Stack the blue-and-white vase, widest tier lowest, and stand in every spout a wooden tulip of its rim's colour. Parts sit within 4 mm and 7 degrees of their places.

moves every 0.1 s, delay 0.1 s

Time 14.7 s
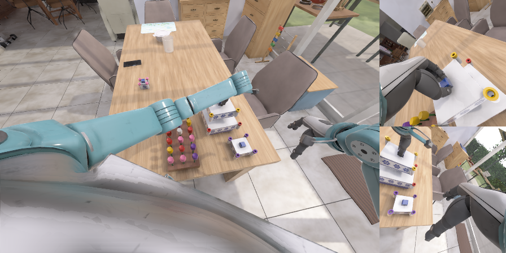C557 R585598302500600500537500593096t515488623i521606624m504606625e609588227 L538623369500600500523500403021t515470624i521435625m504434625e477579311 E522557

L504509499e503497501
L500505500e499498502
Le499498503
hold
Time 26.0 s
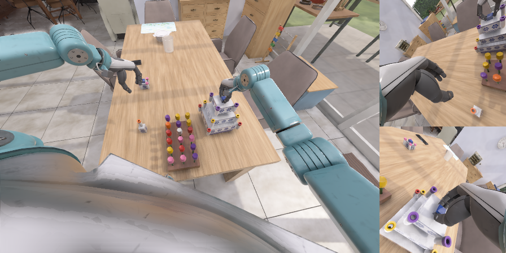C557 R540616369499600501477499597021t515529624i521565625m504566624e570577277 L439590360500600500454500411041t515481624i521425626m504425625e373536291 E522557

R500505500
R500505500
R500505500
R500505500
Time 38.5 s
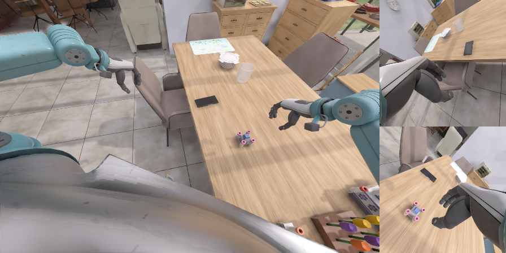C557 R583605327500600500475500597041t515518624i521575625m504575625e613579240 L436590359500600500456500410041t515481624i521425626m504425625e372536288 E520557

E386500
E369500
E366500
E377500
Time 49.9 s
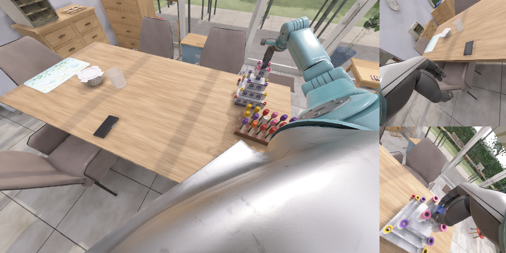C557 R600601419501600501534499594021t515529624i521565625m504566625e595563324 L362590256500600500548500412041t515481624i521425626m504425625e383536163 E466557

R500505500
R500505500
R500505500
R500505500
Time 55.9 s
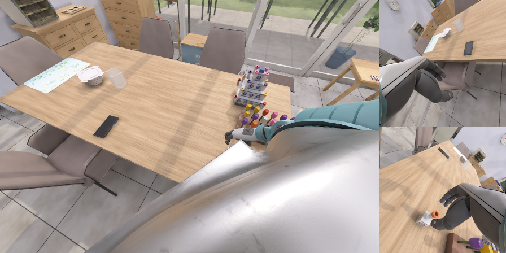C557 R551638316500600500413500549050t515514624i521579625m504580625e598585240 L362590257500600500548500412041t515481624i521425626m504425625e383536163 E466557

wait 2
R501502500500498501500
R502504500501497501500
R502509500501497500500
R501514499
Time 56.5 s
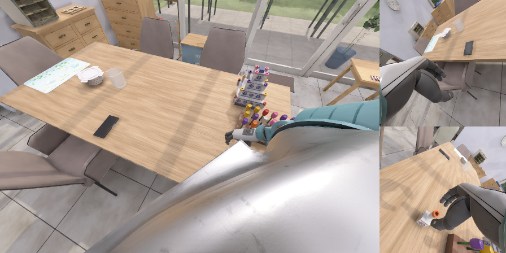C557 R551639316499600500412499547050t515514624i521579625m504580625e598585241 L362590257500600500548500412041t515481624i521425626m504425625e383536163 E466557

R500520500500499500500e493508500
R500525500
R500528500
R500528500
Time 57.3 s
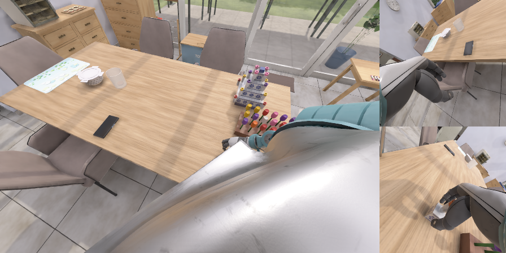C557 R551657316499600501411499545050t515514624i521579625m504580625e594590242 L362590256500600500548500412041t515481624i521425626m504425625e383536163 E466557

hold
R500501500
hold
hold
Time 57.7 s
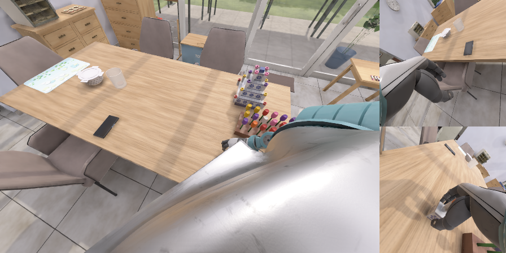C557 R551659316500600501411499545050t515514624i521579625m504580625e593590242 L362590256500600500548500412041t515481624i521425626m504425625e383536163 E466557

Rt500503500i500497500m500497500
Rt500509500i500492500m500492500
Rt500512500i500488500m500488500
Rt500511500i500489500m500489500
Rt500502500i500498500m500499500
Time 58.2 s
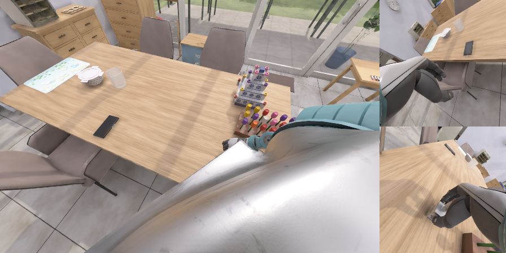C557 R551659316500600501411499545033t515523624i521571626m504571625e593590242 L362590256500600500548500412041t515481624i521425626m504425625e383536163 E466557

Rt500506499i500497499m500500499
R500500500t501513497i500494498m501499499
Rt501514496i500492497m501496498
Rt501516496i499489497m500493498
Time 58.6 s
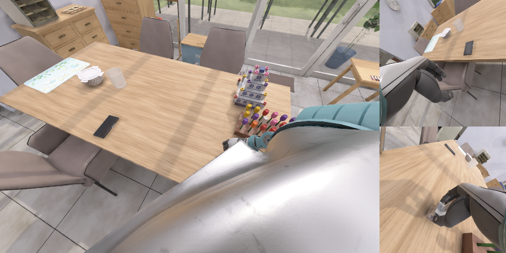C557 R551659316500600500411499545031t515524624i521570625m504571625e593590242 L362590256500600500548500412041t515481624i521425626m504425625e383536163 E466557

hold
Rt501514497
hold
hold
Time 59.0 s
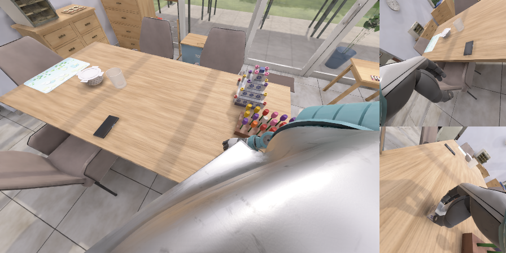C557 R551659316500600501411499545030t515524624i521569625m504569625e593590242 L362590256500600500548500412041t515481624i521425626m504425625e383536163 E466557

Re492505497
Re478513492
Re469518490
Re465519492
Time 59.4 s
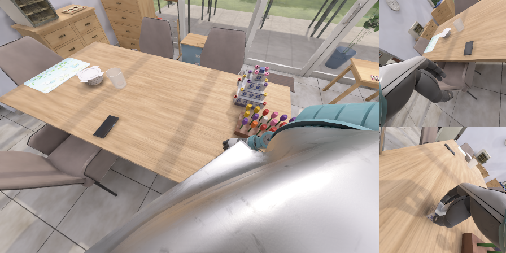C557 R551659316499600501411499545030t515524624i521569625m504569625e589593241 L362590256500600500548500412041t515481624i521425626m504425625e383536163 E466557

Re464518495
Re468515497
hold
hold
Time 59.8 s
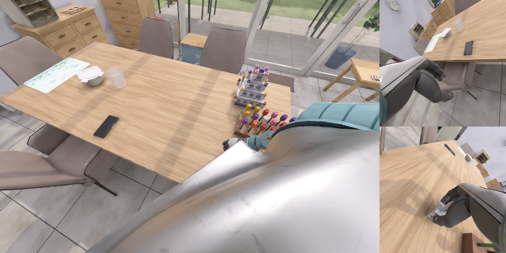C557 R551659316499600501411499546030t515524624i521569625m504569625e575600238 L362590256500600500548500412041t515481624i521425626m504425625e383536163 E466557

hold
R500494500
R500488501e508496499
R502482505500502500500e516493502
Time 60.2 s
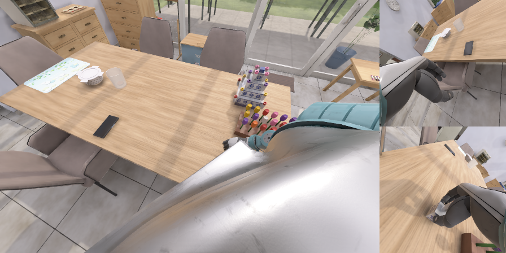C557 R551657316500600501411499545030t515524624i521569625m504569625e574600238 L362590256500600500548500412041t515481624i521425626m504425625e383536163 E466557

R505477510500505500500e522491505
R509470517500507500500e532487511
R511465523500509500500e538485518
R512463528500512500500e529490522
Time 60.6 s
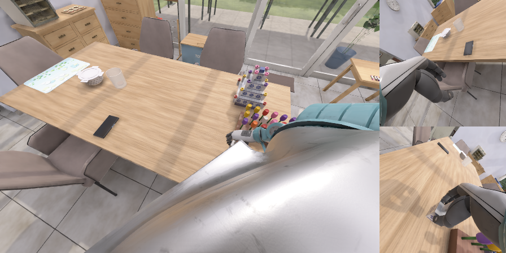C557 R554646321500600501415500552030t515524624i521569625m504569625e584596240 L362590257500600500548500412041t515481624i521425626m504425625e383536163 E466557

R514462532500514500500e516499524
R515462534500515500500e509503527
R516464534500516500500
R517465535500517500500
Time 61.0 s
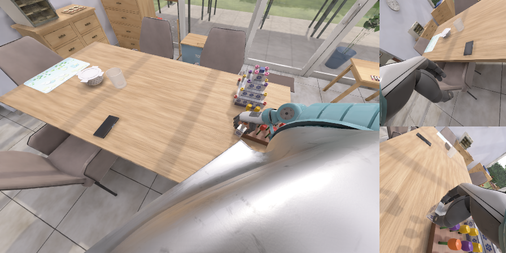C557 R560630335500600500428500569030t515524624i521569625m504569625e593595251 L362590257500600500548500412041t515481624i521425626m504425625e383536163 E466557

R518467536500518500500
R517469536500518500500
R517470536501518500500
R518472536501518500500
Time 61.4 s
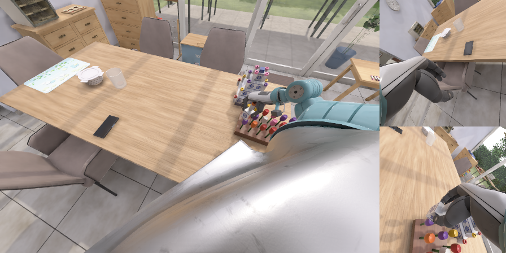C557 R568616351500600500448500586030t515524624i521569625m504569625e596595265 L362590257500600500548500412041t515481624i521425626m504425625e383536163 E466557

R518473536500518500500
R518475537500518500500
R518476538501518499500
R519478540501518499500
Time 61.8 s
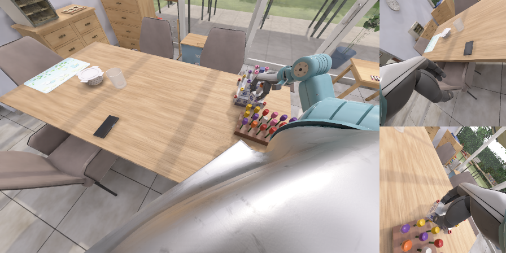C557 R575604367499600500473500596030t515524624i520569625m504569625e599592281 L362590257500600500548500412041t515481624i521425626m504425625e383536163 E466557

R519479541500518500500
R520480542500517500500
R521482544501517499500t501516496i500490498m501496499
R521485546501517499500
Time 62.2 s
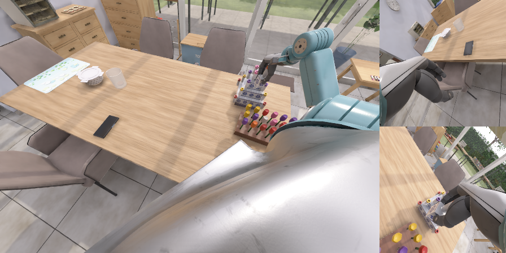C557 R584595385500600500499500600030t515524624i521569625m504569625e600584298 L362590257500600500548500412041t515481624i521425626m504425625e383536163 E466557

R521487546501515500500
R521490546501514500500
R520494545501512499500
R518498540501510499500
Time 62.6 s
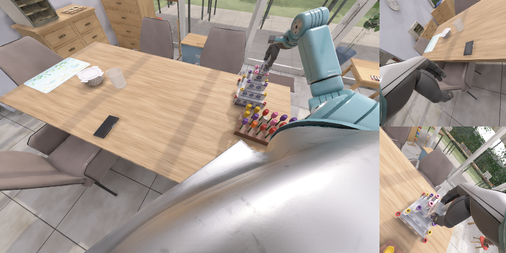C557 R593590405500600500522500598030t515524624i521569625m504570625e600572313 L362590257500600500548500412041t515481624i521425626m504425625e383536163 E466557

R515502533501508500500
R511505525501505500500
R507507518501503500500
R503509509
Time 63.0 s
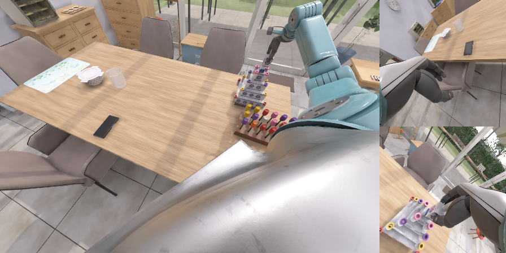C557 R600591418500600500533500594030t515524624i521569625m504570625e595562324 L362590257500600500548500412041t515481624i521425626m504425625e383536163 E466557

R500510503
R499507501
R499503500
hold
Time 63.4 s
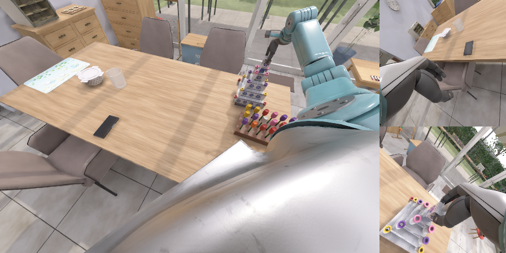C557 R600594419500600501533499594030t515524624i521569625m504570625e593563325 L362590257500600500548500412041t515481624i521425626m504425625e383536163 E466557

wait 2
R500501501
R499502501500501500500
R499503501
R500504500499501499500
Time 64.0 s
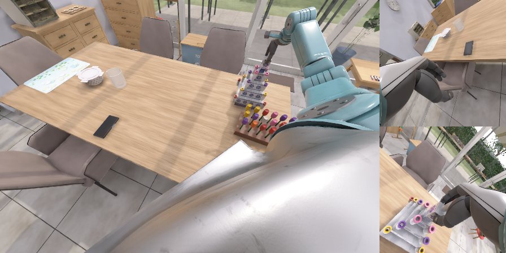C557 R600595419500600501534499594030t515524624i521569625m504570625e593563325 L362590257500600500548500412041t515481624i521425626m504425625e383536163 E466557

R500505500
R500506500500500500500
R500506500
R500505500
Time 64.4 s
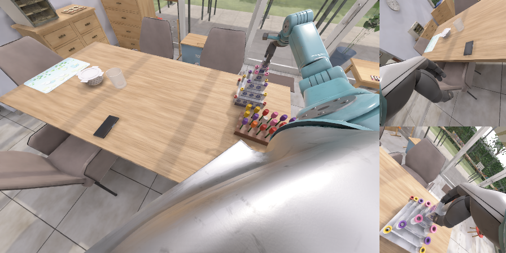C557 R600597419501600500534500594030t515524624i521569625m504570625e593564325 L362590257500600500548500412041t515481624i521425626m504425625e383536163 E466557

R499505500
R500505500
R500505500
R500505500
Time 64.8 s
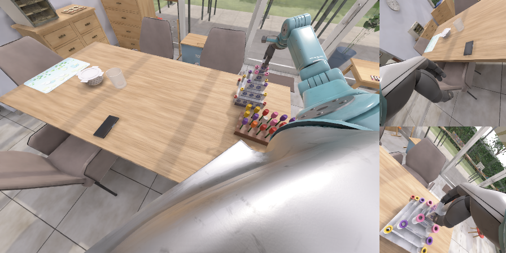C557 R600599419501600500534500594030t515524624i521569625m504570625e592565325 L362590257500600500548500412041t515481624i521425626m504425625e383536163 E466557

R500504500
R500504500
hold
hold
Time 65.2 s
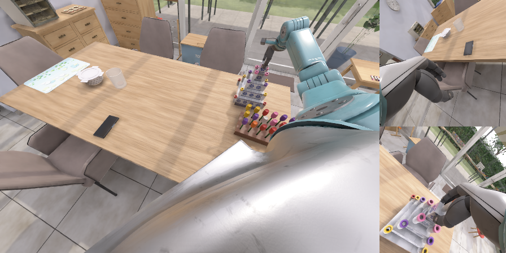C557 R600601420501600500534499594030t515524624i521569625m504570625e592565325 L362590257500600500548500412041t515481624i521425626m504425625e383536163 E466557

hold
Rt501508498i500495499m500497499
Rt500499500i500499500m500499500
Ri500501500m500501500
Rt500499500i500502500m500502500
Rt500499500i500503500m500503500
Rt500498500i500503500m500503500
Rt500496500i500504500m500504500
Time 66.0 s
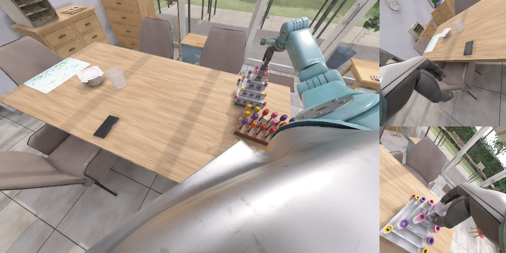C557 R600601420501600500534499594035t515522624i521571625m504572625e592566325 L362590257500600500548500412041t515481624i521425626m504425625e383536163 E466557

hold
hold
Ri500501500
hold
hold
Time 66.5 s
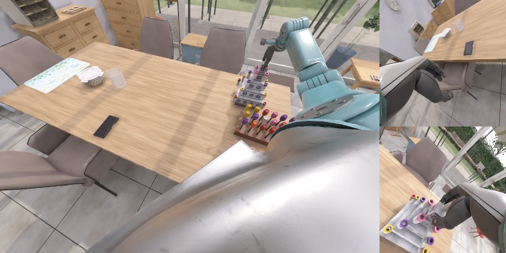C557 R600601420501600500534499594042t515518624i521575625m504576625e592566325 L362590257500600500548500412041t515481624i521425626m504425625e383536163 E466557

R500497500
R500492500
R500482500
R500472500
R500466500
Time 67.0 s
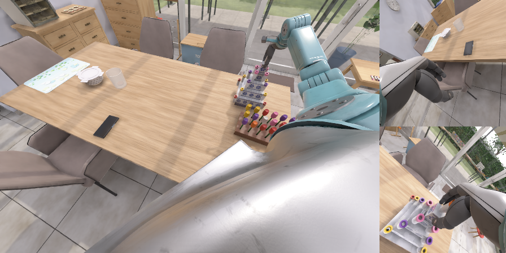C557 R600598419501600500534499594042t515518624i521575625m504576625e593564325 L362590257500600500548500412041t515481624i521425626m504425625e383536163 E466557

R500466500
R500471500
R500479500
R498486499
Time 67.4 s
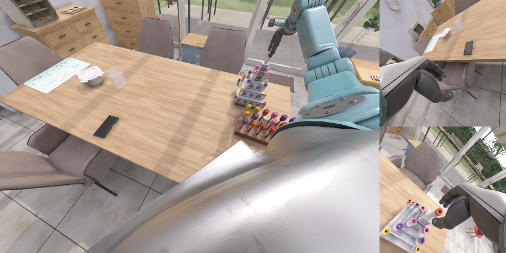C557 R600584420501600500534499594042t515518624i521575625m504576625e593558327 L362590257500600500548500412041t515481624i521425626m504425625e383536163 E466557

R494491496
R487494492
R479493487
R470493481
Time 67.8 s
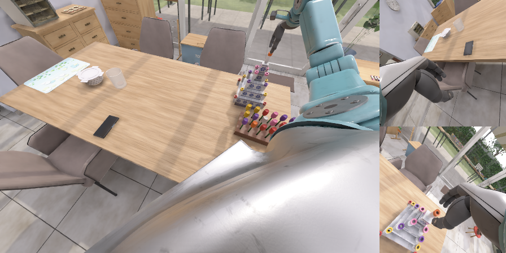C557 R597579418501600500534499594042t515518624i521575625m504576625e594557327 L362590257500600500548500412041t515481624i521425626m504425625e383536163 E466557

R461495476
R456499472
R455503471
R455508470499500501500
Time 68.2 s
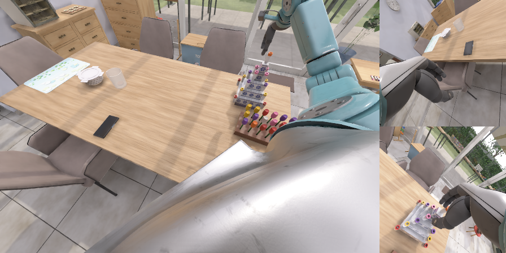C557 R581577408501600501534499594042t515518624i521575625m504576625e595562324 L362590257500600500548500412041t515481624i521425626m504425625e383536163 E466557

R455510468
R456509468e495511498
R458505470e502498500
R463502473e506486503
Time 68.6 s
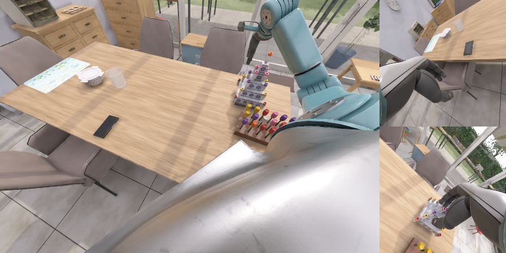C557 R562580394501600501534499594042t515518624i521575625m504576625e593569322 L362590257500600500548500412041t515481624i521425626m504425625e383536163 E466557

R470500478e507481504
R477499484e504483505
R484499489e500489505
R491499493e499495503
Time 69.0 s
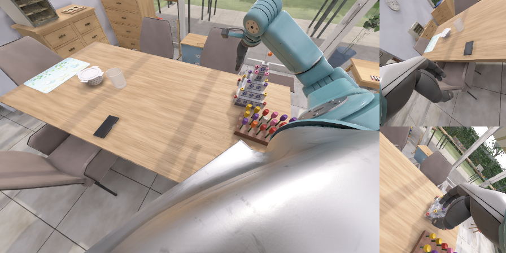C557 R549580385501600501535499594042t515518624i521575625m504576625e596562323 L362590257500600500548500412041t515481624i521425626m504425625e383536163 E466557

hold
hold
hold
B497500501
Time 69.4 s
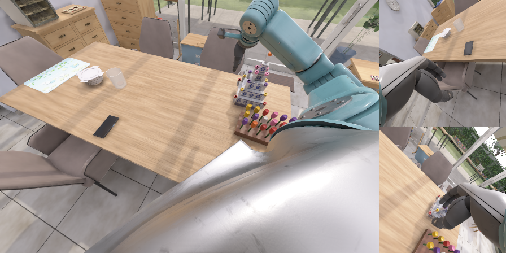C557 R547580383500600500534500594042t515518624i521575625m504576625e595561324 L362590257500600500548500412041t515481624i521425626m504425625e383536163 E466557

B488500502
B475499504
B463499506
B453499508
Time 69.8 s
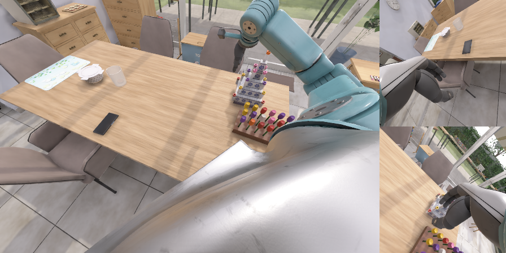C557 R547580383500600500534500594042t515518624i521575625m504576625e595561325 L362590256500600500548500412041t515481624i521425626m504425625e382536165 E466557

B446499509
B441499510
B439499511
B440498511
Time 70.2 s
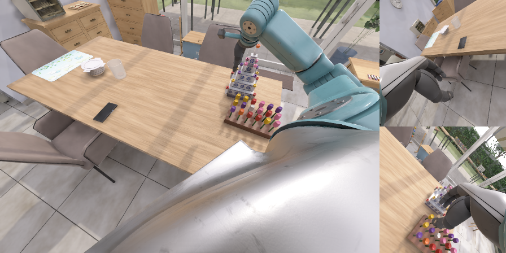C557 R547580383500600500534500594042t515518624i521575625m504576625e594561327 L362590256500600500548500412041t515481624i521425626m504425625e381536166 E466557

B443498510
B449499508
B458499507
B469499506
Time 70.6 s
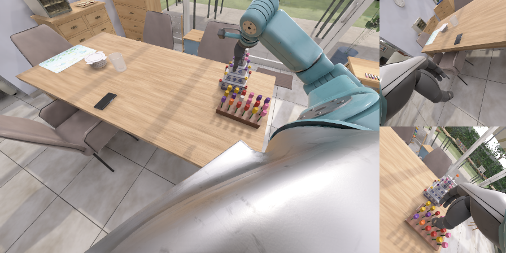C557 R546580383500600500534500594042t515518624i521575625m504576625e594561326 L362590257500600500548500412041t515481624i521425626m504425625e381536166 E466557

B481500504
B492500501
B491496501
B480489504
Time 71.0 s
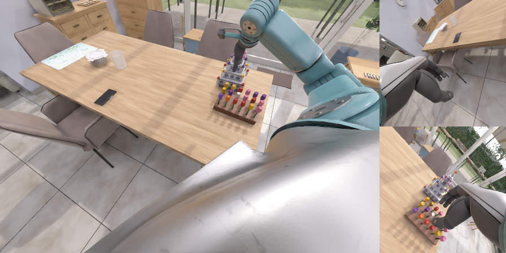C557 R547580383500600500534500594042t515518624i521575625m504576625e595561324 L362590256500600500548500412041t515481624i521425626m504425625e383536163 E466557

B466483507
B457478508
B455477509
B459480508
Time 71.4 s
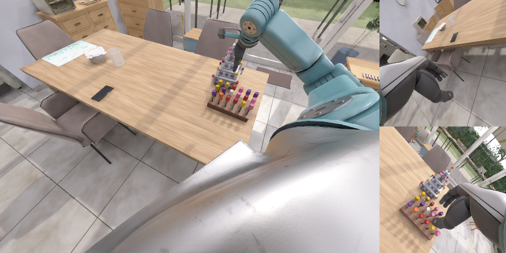C557 R547580383500600500534500594042t515518624i521575625m504576625e593561326 L362590257500600500548500412041t515481624i521425626m504425625e380536165 E466557

B470486506
B485493503
B495496501
B494491502
